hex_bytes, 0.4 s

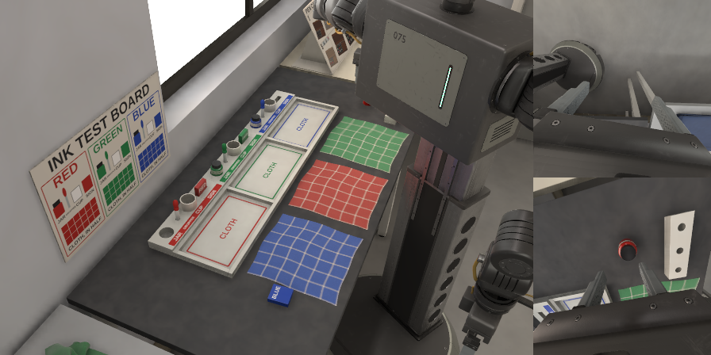R 383 971 1707, 0 100 -1, 91 0 -42, 58. L 395 853 531, 0 100 0, -58 0 -81, 110. Base. Camera 1075, 0 65 76, 100 0 0

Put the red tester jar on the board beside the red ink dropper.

8AF88B80B800800800780800800800800800800000800800800
